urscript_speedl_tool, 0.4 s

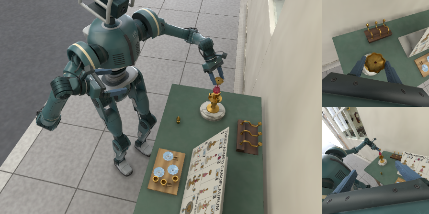R -186 688 730, 75 37 54, 56 7 -82, 110. L 300 985 1042, 37 83 -41, -74 0 -67, 53. Base. Camera 1254, -1 76 65, 100 2 0

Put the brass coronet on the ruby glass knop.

speedl(in_tool([0.000, 0.000, 0.000, 0.00, 0.00, 0.00]), a=5) # right
rq_move(0) # right
speedl(in_tool([-0.013, -0.001, 0.017, 0.00, 0.00, 0.00]), a=5) # left
rq_move(152) # left
set_base([0.000, 0.000, 0.000])
